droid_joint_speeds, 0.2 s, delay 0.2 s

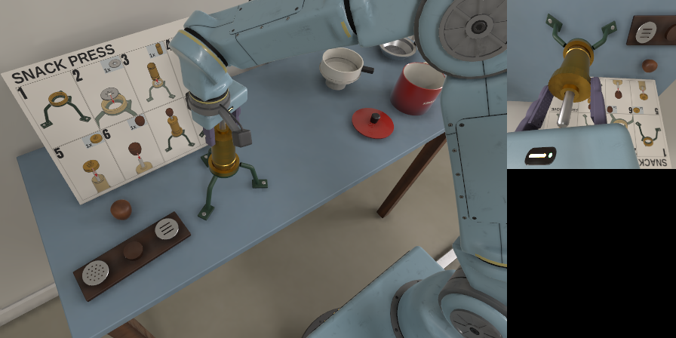R joints -7 29 20 95 -30 68 -3, 543 184 198, 0 0 -100, -26 96 0, 59. Torso joints 482. Camera 171 380 678, 46 -37 -81, -58 -82 5

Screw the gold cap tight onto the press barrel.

[-0.33, 0.08, -0.58, -0.20, 0.26, 0.10, 1.87, 0.30, 0.000]
